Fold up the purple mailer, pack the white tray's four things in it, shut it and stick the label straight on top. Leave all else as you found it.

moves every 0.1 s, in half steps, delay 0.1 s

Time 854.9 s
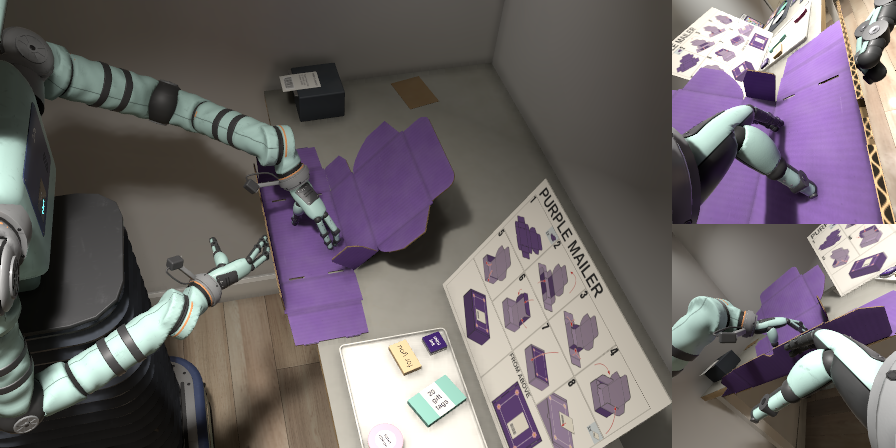C548 R452760465499516599600500501081t513489603i518590604m503587606e368762380 L485772481502600499423503564081t513510603i517411604m504410605e407733537

R553510511482502500500i502502499e560502504
R538512506488500500500i499498501m501505499e544500496
R520510502492500498500i498497501m501506498e525500495
Rm500507498 Lm501500500
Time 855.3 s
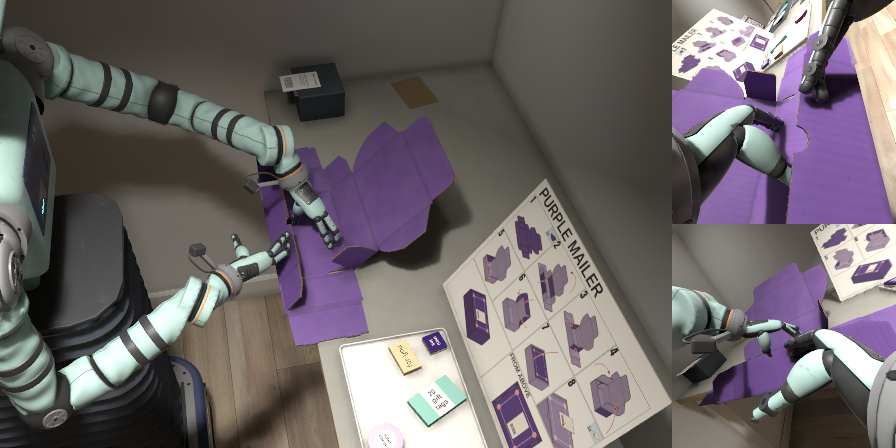C548 R461761467500526596600500500081t513489603i519590604m504586606e379763382 L485772481503600498423504564081t513510603i517411604m503410606e407733537

R504504499m500508498
Lt500500499
Rm499508498
Rm499508498
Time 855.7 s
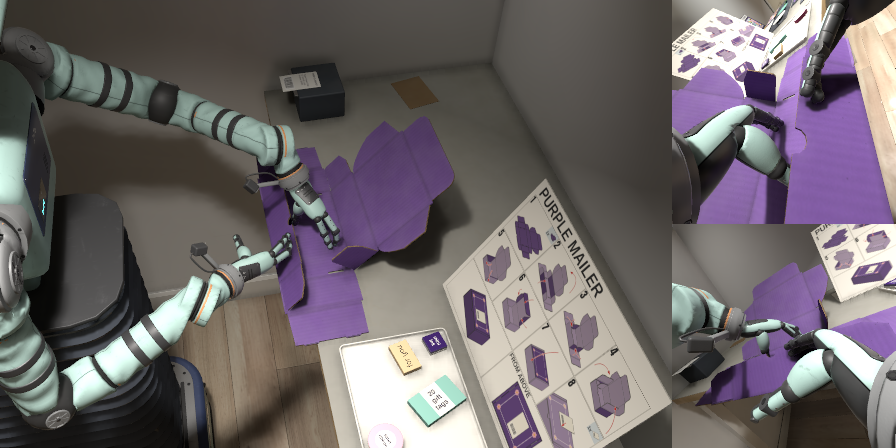C548 R461762467501527596600500499081t513489603i518590604m505587605e380763382 L485772481503600498423503564081t513511603i517411604m504410605e407733537

Rm498509498
Rm498508499 Lt500498501
Lt500497501
Lt500496501
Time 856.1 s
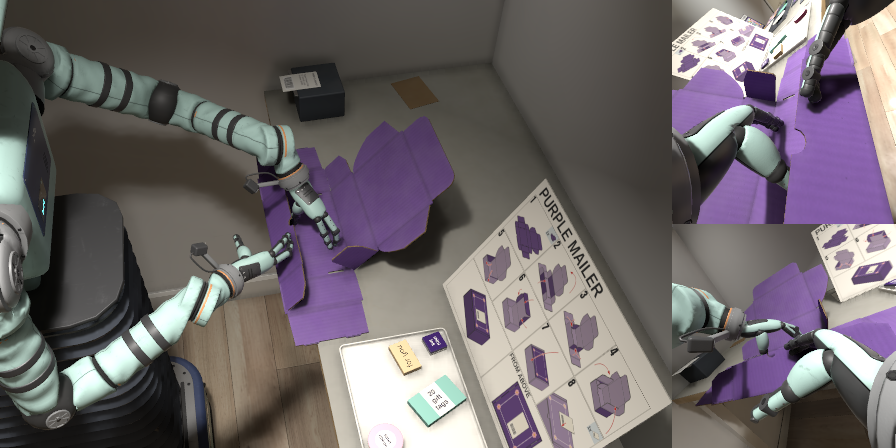C548 R461762467501527596600499499081t513489603i518590604m504591605e380763382 L485772481503600498423503564081t513511603i517411604m504410605e407733537

Lt500495501m500501501
Rm498505499 Lt500494502
Lt500494502
Lt500493502
Rm498504499 Lm501502501
Lt500493501
hold
Rm498503499 Lt500495501
Lt500496500m501503501
Lt500497500
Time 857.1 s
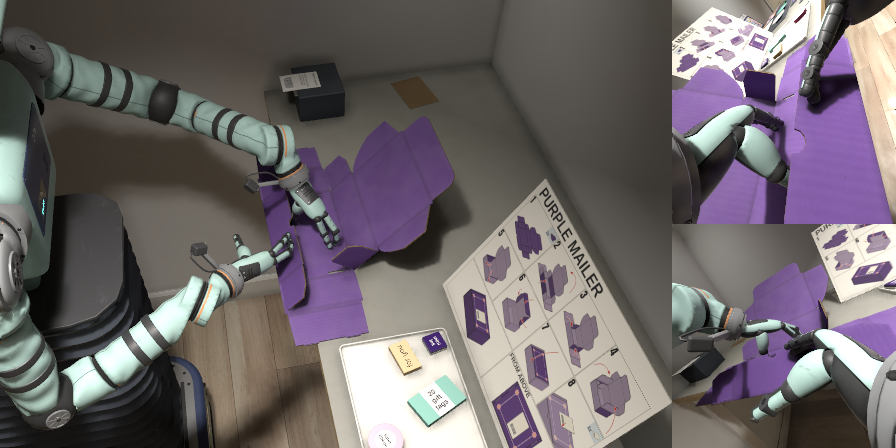C548 R461761468501527596600499499081t513489603i518590604m503591605e380763382 L485772481502600499423503564081t513508603i517411604m503409605e407733537

Lt500497500
R501502494m499503499
R489498465491504502500m499502500e485496473 Lm500504501
R474492425483508505500e464492444 L498514498
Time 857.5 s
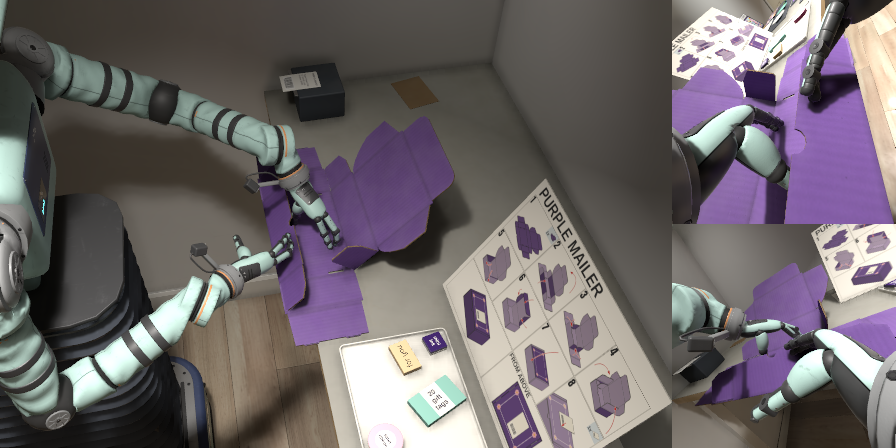C548 R461761466501528596600499499081t513489603i518590604m503591605e380763382 L485772481502600499423503564081t513510603i517411604m504409605e407733537

R464496405482510507500e447488436
R462506403486512507500e439482439 Lm500504502
R466520403488510508500e442476435
R471534409490506508500m500499500
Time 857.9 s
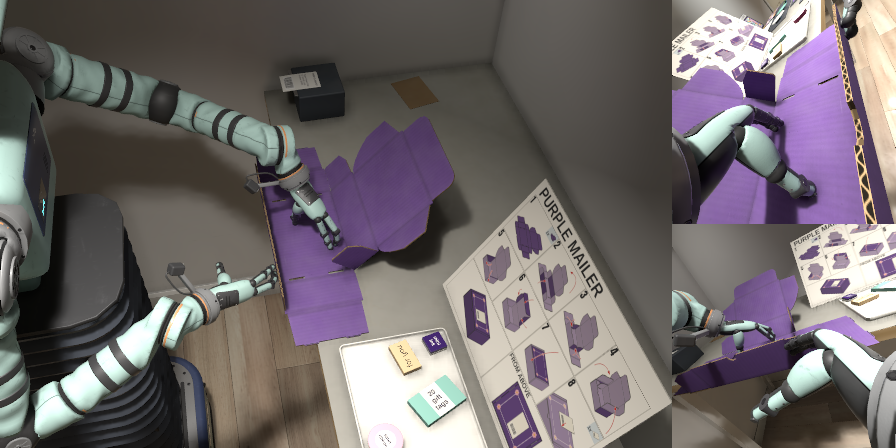C548 R454762446508539592600503491081t513489603i518590604m503592605e369760370 L485772480502600499423503564081t513510603i517411604m503410605e407733537

R482528439495504507500m501498500
R493510476 Lm501504502
Rm501498500
hold
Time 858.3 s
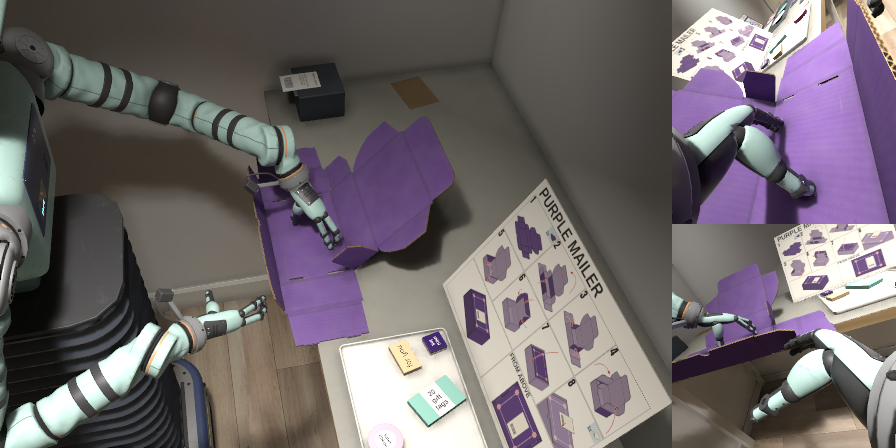C548 R450766436508542590599506488081t513489603i518590604m503591605e362756360 L486772480503600498423503564081t513509603i517411604m503410605e407733537

hold
Lm501504501
R504500501
hold
R504500501
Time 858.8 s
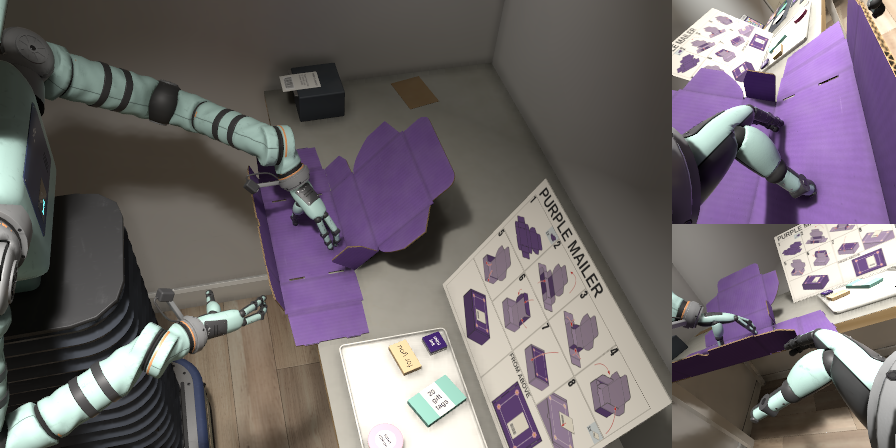C548 R451767436508542590599506488081t513489603i518590604m504590605e362756360 L486772480503600499423503564081t513509603i517411604m503410605e407733537

Lm502504501
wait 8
Lm501505502
hold
hold
hold
